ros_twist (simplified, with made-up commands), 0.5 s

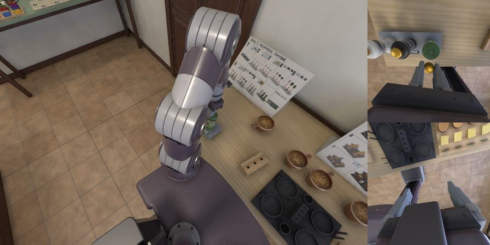R 240 -332 1173, 0 -1 -100, 0 -100 1, 94. L 323 332 1062, 1 0 -100, -13 -99 0, 25. Base. Head 55 60. Camera -21 55 1692, 29 41 -87, 82 -57 0

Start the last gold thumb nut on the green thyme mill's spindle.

right_twist: {linear: {x: 0.001, y: 0.000, z: 0.000}, angular: {x: 0.00, y: 0.00, z: 0.00}}
right_gripper: {position: 0.094}
left_twist: {linear: {x: 0.057, y: -0.010, z: -0.015}, angular: {x: 0.00, y: 0.00, z: 0.00}}
left_gripper: {position: 0.012}
cmd_vel: {linear: {x: 0.000, y: 0.000}, angular: {z: 0.000}}
head: {pan: 0.00, tilt: 0.00}
